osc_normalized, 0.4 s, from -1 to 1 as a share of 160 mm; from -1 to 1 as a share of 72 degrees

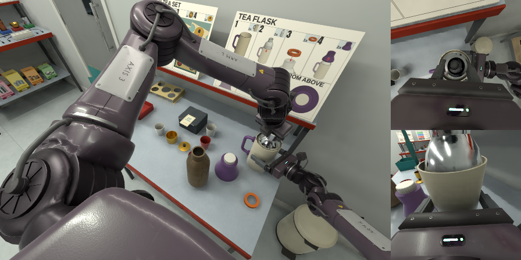R 621 110 92, 24 95 -20, 97 -25 0, 99. L 621 105 213, 47 -11 -88, -22 -98 0, 47. Base. Head 41 48. Camera 116 52 699, 50 44 -75, 66 -75 0

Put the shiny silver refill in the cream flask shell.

[0.000, 0.000, 0.000, 0.000, 0.000, 0.000, -0.63, 0.000, 0.000, 0.000, 0.000, 0.000, 0.000, -0.46, 0.000, 0.000, 0.000, 0.000, 0.000]
